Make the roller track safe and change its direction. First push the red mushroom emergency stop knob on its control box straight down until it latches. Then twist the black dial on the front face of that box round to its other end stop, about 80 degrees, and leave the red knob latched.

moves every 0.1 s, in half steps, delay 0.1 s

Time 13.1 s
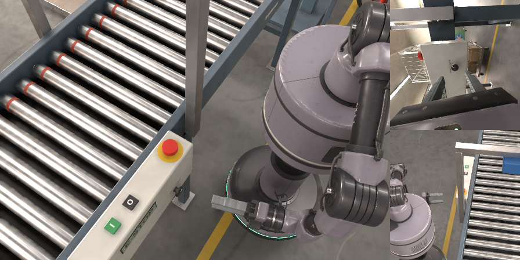C560 R519749332404505527510599514060e582666307

done
